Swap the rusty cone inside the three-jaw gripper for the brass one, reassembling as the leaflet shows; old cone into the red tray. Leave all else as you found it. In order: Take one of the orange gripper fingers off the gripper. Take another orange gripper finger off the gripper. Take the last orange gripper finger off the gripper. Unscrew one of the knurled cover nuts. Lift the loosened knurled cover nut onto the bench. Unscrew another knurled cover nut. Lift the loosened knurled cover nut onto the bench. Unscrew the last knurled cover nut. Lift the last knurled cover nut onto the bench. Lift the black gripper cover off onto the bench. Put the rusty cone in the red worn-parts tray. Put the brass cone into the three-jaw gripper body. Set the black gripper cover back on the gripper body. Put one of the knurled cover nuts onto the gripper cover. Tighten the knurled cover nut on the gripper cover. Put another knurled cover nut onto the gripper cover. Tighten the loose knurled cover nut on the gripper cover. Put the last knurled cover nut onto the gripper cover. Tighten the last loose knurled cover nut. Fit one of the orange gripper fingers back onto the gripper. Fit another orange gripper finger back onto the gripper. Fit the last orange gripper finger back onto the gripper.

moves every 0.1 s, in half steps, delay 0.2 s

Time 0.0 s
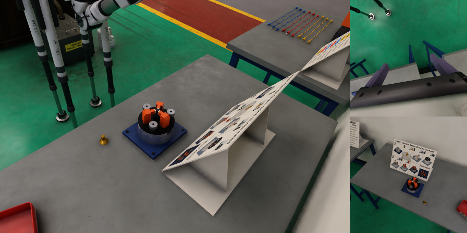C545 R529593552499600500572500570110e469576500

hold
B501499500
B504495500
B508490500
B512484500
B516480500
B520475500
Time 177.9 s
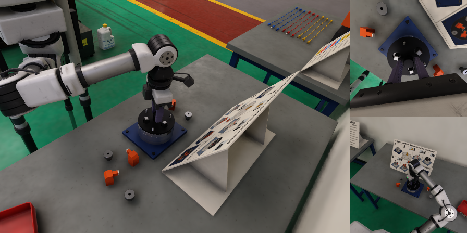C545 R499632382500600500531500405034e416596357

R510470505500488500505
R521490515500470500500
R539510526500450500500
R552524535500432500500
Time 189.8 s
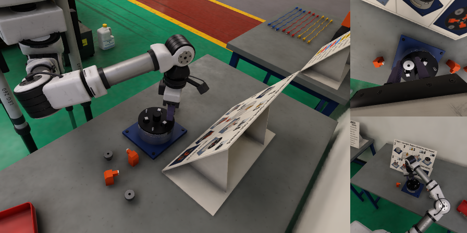C545 R511633385500600500496500400034e428599360

R500500500500374500500
R498500501500376500500e500502500
R500500500498376501500e498498501
R500498500498374501500e500500500
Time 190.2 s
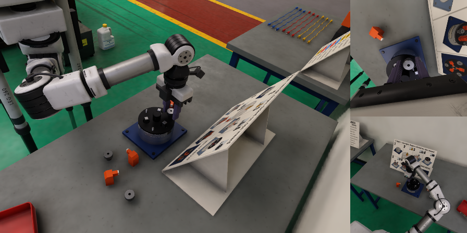C545 R511633385500600500568500426034e428600359

R501500502501374502500e498496501
R500502500500374500500
R500500500500374500500e498496501
R500500500498374501500e502498501
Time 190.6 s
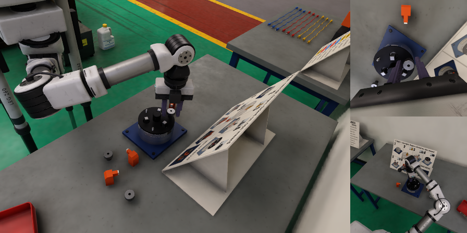C545 R511633385500600500598500518034e428599360

R500498500498376501500e504502501
R500500500498376501500e498498501
R502500499500374500500
R500500500500382500479
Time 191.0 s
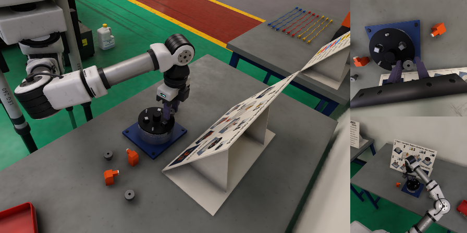C545 R511633385500600500548500588034e428600359

R500502500500424500500
R500502500498470501500
hold
hold
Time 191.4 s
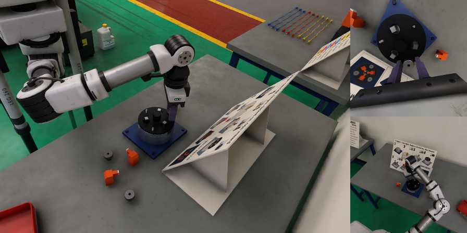C545 R511633385500600500483500598033e429602359

hold
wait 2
R500500500500550500500e495482504
R500500500500600500500
R500500500502624499500
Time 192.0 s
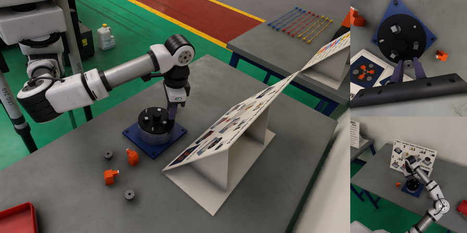C545 R511633385500600500485500599026e429602359

R500500500502624499500
R500500500502624499500
R501500502502626499500
R501500502502626499500e489462513
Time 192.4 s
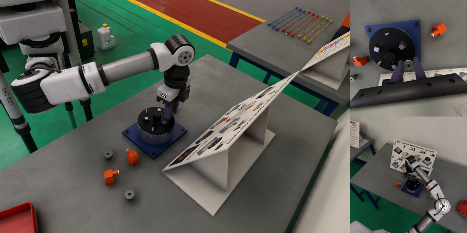C545 R511633385500600500565500576026e427596360

R501500502502626499500e493482506
R501500502501626498500e494492502
R501500502499626498500e501506498
R501500502499624498500
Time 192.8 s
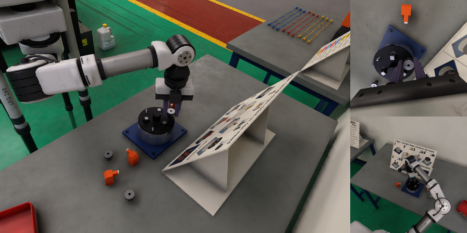C545 R511633385499600500600501496026e425590362

R501500502501624498500e498500499
R501500502499626498500e498500499
R501500502499626498500e501506498
R501500502499626498500e500502500
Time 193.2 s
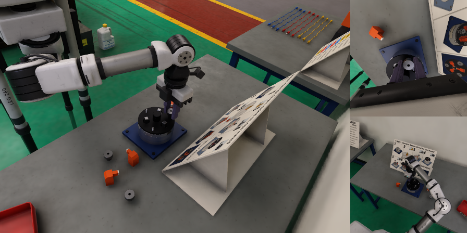C545 R511633385500600500559500419026e425590362

R501500502499624498500e499504498
R501500502499624498500e500500500
R500500500500626500500e502502499
R500500500500626500500e500500500
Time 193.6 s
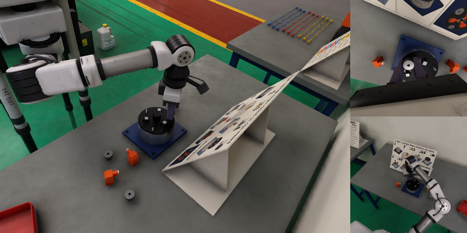C545 R511633385500600500474500403026e425591362

R500500500500626500500e498496501
R501500502501626498500e500500500
R501500502499626498500e498498501
R500500500502624499500e502504499
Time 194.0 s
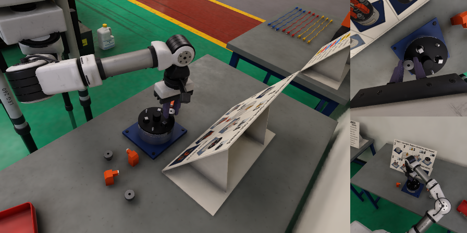C545 R511633385500600500408500460026e425590362

R500500500502624499500
R500500500500626500500e497488505
R500500500500618500515e498496501
R500500500499576498509
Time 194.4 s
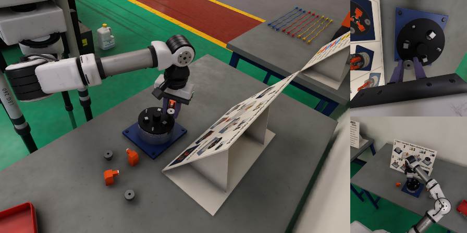C545 R511633385500600500411500546026e425590363

R500500500499530498500
hold
R500500500500500500500
hold
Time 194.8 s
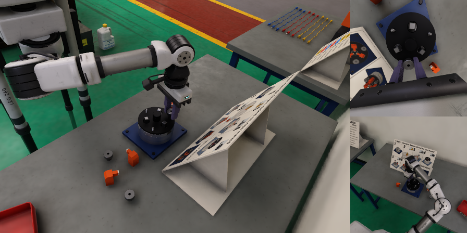C545 R511633385500600500441500581034e424589363

R500500500500492500500
R500500500500450500500
R500500500500404500500
R500500500500380500500e513540486
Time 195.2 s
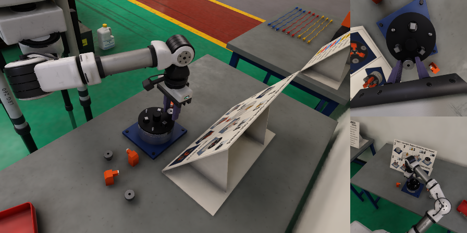C545 R511633385500600500437500577035e424589363

R500500500498376501500
R500500500498374501500
R500500500498374501500
R500500500500374500500
